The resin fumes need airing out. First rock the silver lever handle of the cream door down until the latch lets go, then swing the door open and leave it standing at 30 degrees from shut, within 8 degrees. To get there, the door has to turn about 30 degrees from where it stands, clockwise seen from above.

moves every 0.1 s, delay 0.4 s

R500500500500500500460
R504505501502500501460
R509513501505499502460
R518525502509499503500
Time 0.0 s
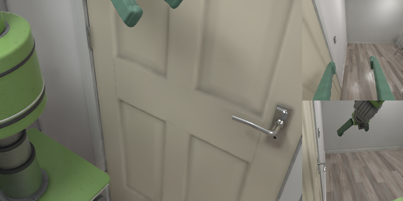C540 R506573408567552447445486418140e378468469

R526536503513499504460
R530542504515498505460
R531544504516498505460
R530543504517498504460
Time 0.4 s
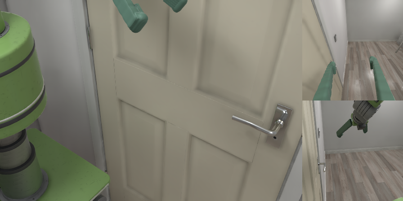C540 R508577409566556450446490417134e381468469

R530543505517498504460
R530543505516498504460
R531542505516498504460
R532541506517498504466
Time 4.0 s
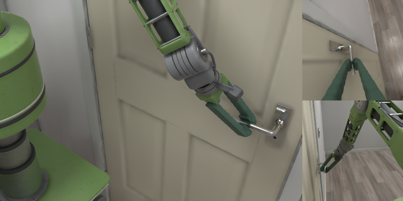C540 R568666422560578519454553429011e463527431

R502511500491498490500
R503512499490497489500
R504512499489497488500
R504511498490498489500
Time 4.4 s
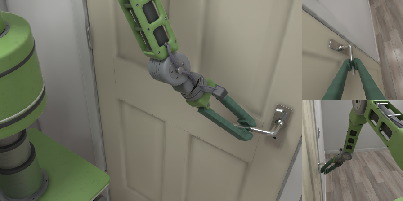C540 R569669421572569509461550423011e464528433

R503509499492498492500
R502507500494498495500
hold
hold
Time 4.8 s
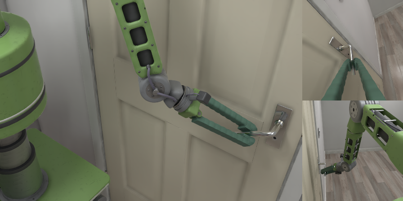C540 R571672420583556500469545416011e468536433

R495503497499499501500
R489503490499501501500
R479503480499503501500
R471503473499505501500
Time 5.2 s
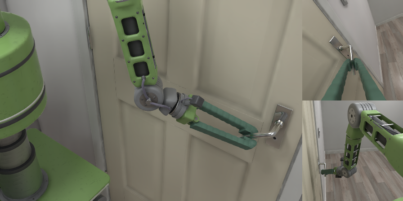C540 R572674419588548496473541413011e470543433

R465502469501506503500
R461500470504506505500
R459498472506506508500
R458496475508506510500
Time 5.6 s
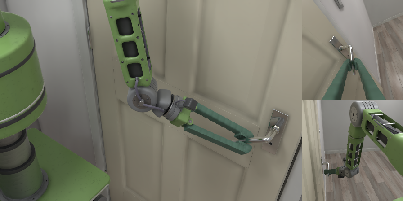C540 R566674412587548491468541414011e469542431

R459495478510506510500
R461494481511506510500
R463493483511505510500
R463493483511505510500
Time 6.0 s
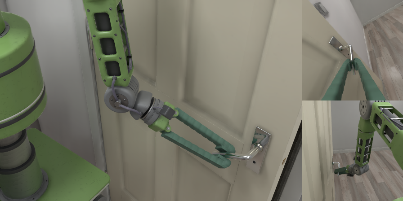C540 R549672399581557485455545423011e462534424

R462492483511506509500
R460491483512506508500
R457491481511507507500
R456492481510508506500
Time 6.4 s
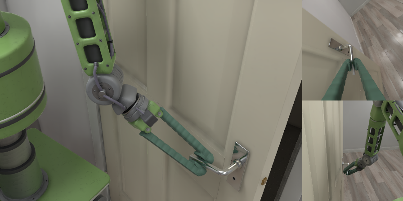C540 R532669390569571490440550438011e451520418

R458494482507507504500
R463496485504506502500
R473498490501504501500
R484499494500502500500
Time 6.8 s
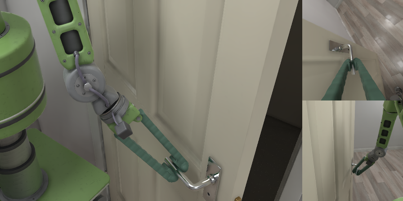C540 R514665382558581497427552456011e439510412

R494500498
R500500500
R502500500499499500500
hold
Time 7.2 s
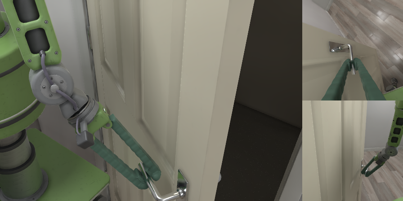C540 R499663376556583497421552467011e429506408

hold
hold
hold
hold
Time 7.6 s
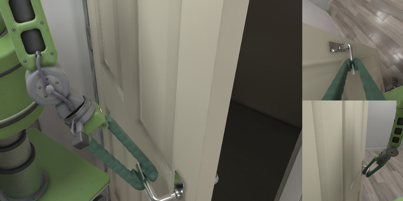C540 R498663376556583497421552467011e428506407

hold
hold
R501499499499499500531
R500498499
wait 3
R499497499
R496493500
R492489501
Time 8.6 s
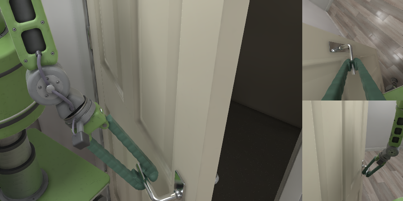C540 R498663376556583497421552467011e428506407

R487481501
R482474501
R479470502
R479471502
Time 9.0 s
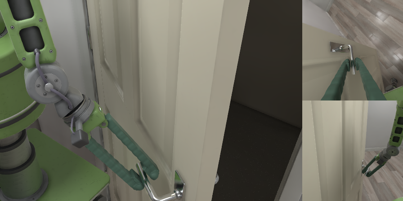C540 R497662376556583496421552467023e427504408

R483476502
R488482501
R494491500
R498498500
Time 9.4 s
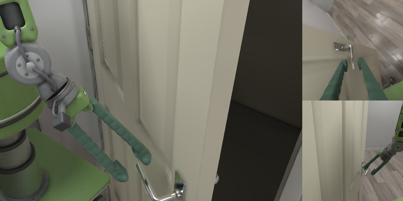C540 R491653376556583496421552466042e419495413

hold
hold
hold
hold
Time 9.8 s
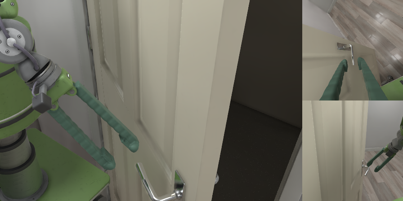C540 R484642376556583496421552466042e412489418

hold
hold
hold
hold
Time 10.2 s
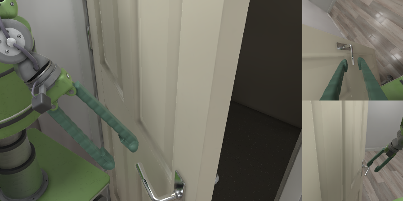C540 R484643376556583496421552466042e412489417

hold
hold
hold
hold
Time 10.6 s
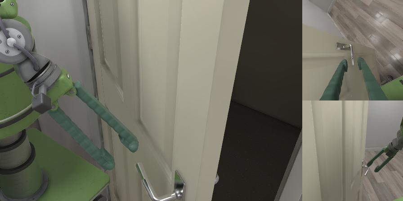C540 R484643376556583496421552466042e412489417

hold
hold
hold
hold
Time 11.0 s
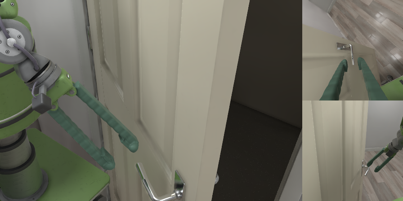C540 R484643376556583496421552466042e412489417

done
